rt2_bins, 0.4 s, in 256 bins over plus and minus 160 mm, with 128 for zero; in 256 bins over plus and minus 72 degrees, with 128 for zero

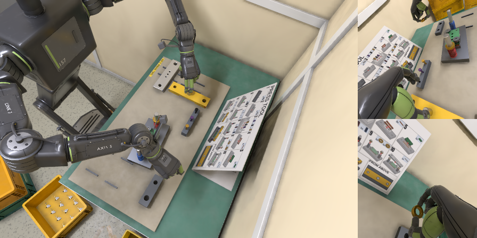R 635 -174 152, 0 0 -100, 100 -9 0, 14, tips 17 26 106, 18 67 108, 6 45 65, -10 42 58, -22 41 52. L 511 206 155, 0 0 -100, -71 71 0, 70, tips 15 -4 124, 24 -89 126, 7 -89 125, -10 -40 66, -21 -40 59. Base. Camera 719 -380 972, -16 44 -88, 89 46 7

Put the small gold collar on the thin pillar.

0 83 130 143 128 128 128 255 128 128 128 128 128 128 128 128 128 128 128 128 128 128 128 128 128 128 128 128 128 68 128 128 128 128 128 128 128 128 128 128 128 128 128 128 128 128 128 128
